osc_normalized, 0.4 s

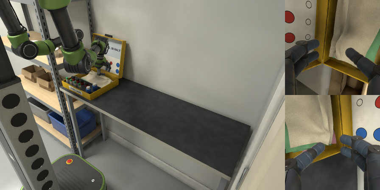R 523 35 116, 49 16 -86, 87 -4 49, 26, tips 0 -22 145, 12 21 147, -12 21 146. L 526 195 122, 50 -16 -85, -86 -4 -50, 45, tips 0 32 145, 12 -31 147, -12 -31 146. Base. Camera -318 -882 718, 68 49 -54, 59 -81 2

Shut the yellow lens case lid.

[-0.074, -0.165, 0.118, -0.039, -0.070, -0.013, 0.59, 0.000, 0.000, 0.000, 0.000, 0.000, 0.000, 0.000, 0.000, 0.000, 0.036, -0.034, 0.203, 0.051, -0.144, 0.031, 0.28, 0.000, 0.000, 0.000, 0.000, 0.000, 0.000, 0.000, 0.000, 0.000, 0.000, 0.000, 0.000]
